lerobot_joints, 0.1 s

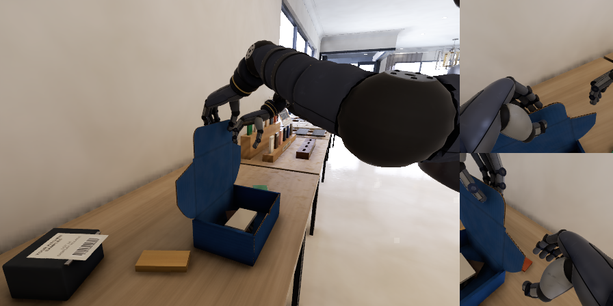R joints 60 44 -49 100 65 -59 39, 619 -123 1051, 7 45 -89, 95 23 19, 51, tips 15 15 124, 21 81 125, 4 81 125, -12 82 122, -28 84 109. L joints 88 30 -72 90 63 -63 59, 652 26 1132, 11 -36 -93, -97 15 -17, 19, tips 15 -29 124, 21 -64 125, 4 -62 126, -12 -64 122, -27 -66 109. Torso joints 701. Base. Camera 456 640 1228, 27 -93 -26, -96 -28 0
{"right_j1.pos": 60.4, "right_j2.pos": 43.6, "right_j3.pos": -49.0, "right_j4.pos": 100.5, "right_j5.pos": 64.6, "right_j6.pos": -58.9, "right_j7.pos": 38.5, "right_grip.pos": 53, "right_thumb_x.pos": 14.9, "right_thumb_y.pos": 14.7, "right_thumb_z.pos": 124.2, "right_index_x.pos": 21.3, "right_index_y.pos": 81.0, "right_index_z.pos": 124.8, "right_middle_x.pos": 3.7, "right_middle_y.pos": 81.0, "right_middle_z.pos": 125.3, "right_ring_x.pos": -12.1, "right_ring_y.pos": 82.2, "right_ring_z.pos": 121.9, "right_little_x.pos": -27.7, "right_little_y.pos": 83.5, "right_little_z.pos": 109.2, "left_j1.pos": 88.5, "left_j2.pos": 29.8, "left_j3.pos": -72.3, "left_j4.pos": 90.2, "left_j5.pos": 62.8, "left_j6.pos": -63.1, "left_j7.pos": 58.7, "left_grip.pos": 20, "left_thumb_x.pos": 14.9, "left_thumb_y.pos": -28.9, "left_thumb_z.pos": 124.3, "left_index_x.pos": 20.9, "left_index_y.pos": -63.8, "left_index_z.pos": 125.3, "left_middle_x.pos": 4.2, "left_middle_y.pos": -62.1, "left_middle_z.pos": 125.7, "left_ring_x.pos": -12.4, "left_ring_y.pos": -64.1, "left_ring_z.pos": 121.7, "left_little_x.pos": -27.5, "left_little_y.pos": -66.2, "left_little_z.pos": 109.1, "t1.pos": 701.1, "forward.pos": 0.0, "left.pos": 0.0, "turn_left.pos": 0.0}

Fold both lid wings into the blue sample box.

{"right_j1.pos": 60.2, "right_j2.pos": 42.5, "right_j3.pos": -49.6, "right_j4.pos": 100.4, "right_j5.pos": 63.2, "right_j6.pos": -58.6, "right_j7.pos": 39.4, "right_grip.pos": 56, "right_thumb_x.pos": 14.7, "right_thumb_y.pos": 12.0, "right_thumb_z.pos": 124.4, "right_index_x.pos": 20.8, "right_index_y.pos": 81.7, "right_index_z.pos": 125.1, "right_middle_x.pos": 3.7, "right_middle_y.pos": 80.7, "right_middle_z.pos": 125.2, "right_ring_x.pos": -12.2, "right_ring_y.pos": 81.9, "right_ring_z.pos": 121.9, "right_little_x.pos": -27.7, "right_little_y.pos": 83.6, "right_little_z.pos": 109.1, "left_j1.pos": 88.7, "left_j2.pos": 30.3, "left_j3.pos": -73.9, "left_j4.pos": 90.5, "left_j5.pos": 62.8, "left_j6.pos": -61.8, "left_j7.pos": 59.4, "left_grip.pos": 12, "left_thumb_x.pos": 14.9, "left_thumb_y.pos": -32.9, "left_thumb_z.pos": 124.3, "left_index_x.pos": 20.9, "left_index_y.pos": -59.0, "left_index_z.pos": 125.3, "left_middle_x.pos": 4.2, "left_middle_y.pos": -56.1, "left_middle_z.pos": 125.7, "left_ring_x.pos": -12.4, "left_ring_y.pos": -59.1, "left_ring_z.pos": 121.7, "left_little_x.pos": -27.5, "left_little_y.pos": -61.3, "left_little_z.pos": 109.1, "t1.pos": 700.7, "forward.pos": 0.0, "left.pos": 0.0, "turn_left.pos": 0.0}
